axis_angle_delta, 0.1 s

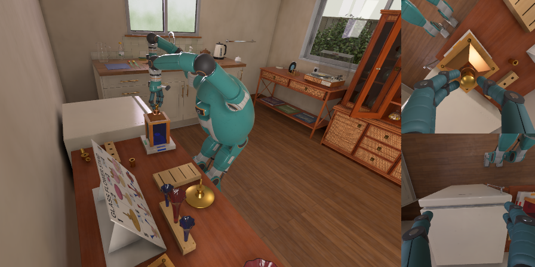R 324 -414 330, 0 0 -100, 0 100 0, 126, tips 0 -75 146, 12 74 147, -12 74 147. L 455 -8 266, 1 -2 -100, 76 65 0, 30, tips 0 24 146, 12 -23 147, -12 -23 147. Base. Camera 818 1030 737, -47 -72 -51, -86 51 8

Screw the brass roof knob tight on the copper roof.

right position: 0.0 0.0 0.0; rotation: 0.45 -0.48 0.75 0.1; index: 0.0 0.0 0.0; middle: 0.0 0.0 0.0
left position: -0.1 0.0 0.0; rotation: 0.00 0.00 1.00 22.5; gripper: 3.0; thumb: 0.0 0.0 0.0; index: 0.0 0.0 0.0; middle: 0.0 0.0 0.0
base: 0.0 0.0 0.0
